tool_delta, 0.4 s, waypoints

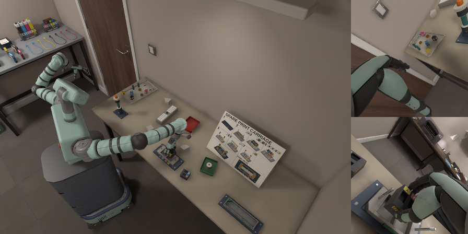R -44 1216 794, 0 100 0, -70 0 -72, 44, tips 13 11 104, 18 68 105, 3 68 105. L -740 1061 1392, 0 100 0, -88 0 -48, 81, tips 13 10 103, 18 -89 104, 3 -90 105. Base. Camera 1314, -1 74 67, 100 1 0

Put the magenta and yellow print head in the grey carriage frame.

R499500528501499499485t501525494i499484497m500491498 L501501499 B500500500
